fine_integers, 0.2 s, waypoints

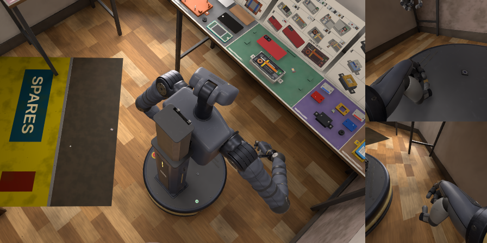R 361 -221 397, -21 17 -96, 64 77 -1, 12, tips 17 28 106, 17 66 108, 7 43 74, -9 40 66, -22 39 59. L 118 14 265, -24 -40 -88, -82 58 -4, 4, tips 18 -33 107, 18 -61 108, 7 -43 74, -10 -40 66, -22 -39 59. Base. Camera -400 -314 2164, 29 27 -92, 74 -67 4
36063,-22086,39687,-9832,-27129,-1249,1179,1719,2781,10615,1745,6587,10814,657,4333,7370,-949,3975,6584,-2169,3896,5929,11814,1396,26455,12332,-24095,3509,377,1771,-3319,10661,1820,-6082,10813,662,-4309,7377,-987,-4028,6578,-2166,-3921,5948,0,0,0

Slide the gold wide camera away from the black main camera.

36063,-22084,39696,-9832,-27130,-1249,1187,1723,2775,10599,1746,6576,10816,657,4334,7380,-952,3967,6583,-2155,3892,5928,11708,1939,28046,12047,-24648,3537,1110,1772,-2866,10719,1767,-6396,10803,660,-4316,7427,-988,-4029,6592,-2145,-3925,5961,1,1,1
